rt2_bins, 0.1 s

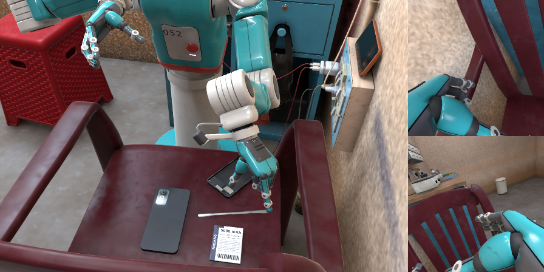R 447 7 831, 57 74 -36, 78 -62 -3, 63, tips 10 -8 81, 14 69 82, 3 70 83, -8 70 80, -19 69 68. L 530 230 645, 26 -7 -96, -54 -84 -8, 47, tips 10 8 81, 10 -69 82, 4 -29 49, -7 -26 44, -14 -26 39. Camera 904 251 1110, -72 -18 -68, -23 97 -1

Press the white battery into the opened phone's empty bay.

0 128 128 128 128 128 128 0 128 128 128 128 128 128 128 128 128 128 128 128 128 128 128 128 128 128 128 128 128 66 128 128 128 128 128 128 128 128 128 128 128 128 128 128 128
